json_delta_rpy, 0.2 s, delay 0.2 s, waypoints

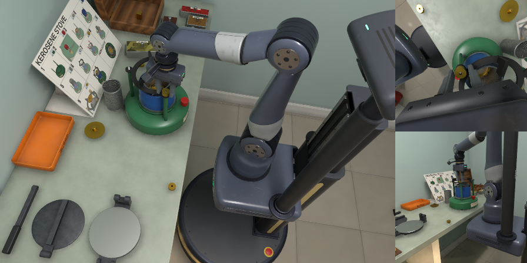R 388 -103 234, 0 0 -100, 98 -18 0, 35. Base. Camera 266 554 1035, 0 -54 -84, -99 -13 9

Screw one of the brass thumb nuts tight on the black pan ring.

{"arm": {"position": {"x": -0.3, "y": 0.5, "z": 0.4}, "rotation": {"roll": -0.5, "pitch": 0.2, "yaw": 55.6}}, "base": {"forward": 0.0, "left": -0.7, "turn_left": 0.0}}
